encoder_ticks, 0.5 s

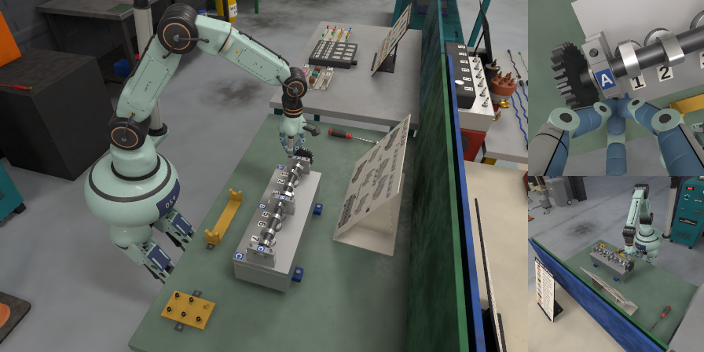R joints -20 22 95 -4 55 162, 464 172 197, 0 0 -100, -76 -65 0, 0, tips 0 -5 146, 5 4 147, -6 4 147. Torso joints 266. Base. Camera 714 -770 945, -26 70 -66, 94 33 -2
1817,2297,3134,2006,2674,3891,0,0,-5,146,5,4,147,-6,4,147,266,0,0,2048

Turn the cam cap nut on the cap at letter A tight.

1817,2292,3131,2005,2682,3820,43,0,22,127,-29,-17,114,28,-16,115,266,0,0,2048
